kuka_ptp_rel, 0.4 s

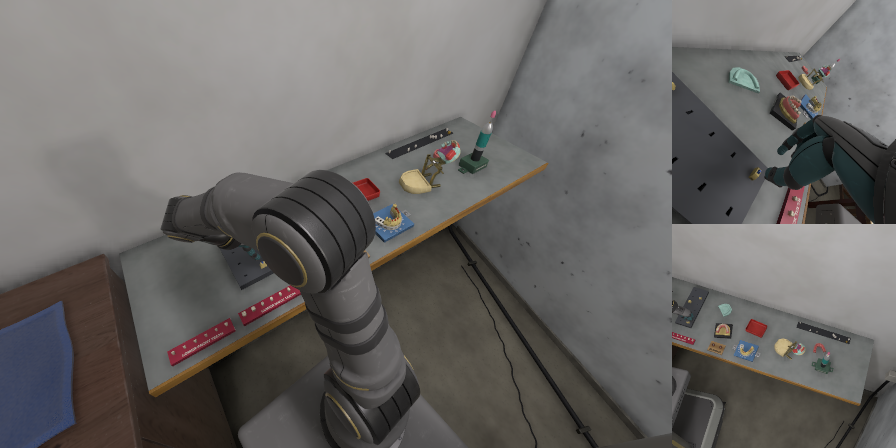R joints -3 13 12 113 -41 73 127, 420 -24 66, 0 -2 -100, -7 -100 2, 13, tips 13 22 105, 13 57 106, 6 37 62. Torso joints 456. Base. Head -39 48. Camera 1 109 608, 52 -43 -74, -63 -78 0

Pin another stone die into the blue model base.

PTP_REL {A1 -0.32, A2 0.79, A3 0.05, A4 -0.34, A5 -0.16, A6 0.29, A7 0.84}
GRIP(13.0)
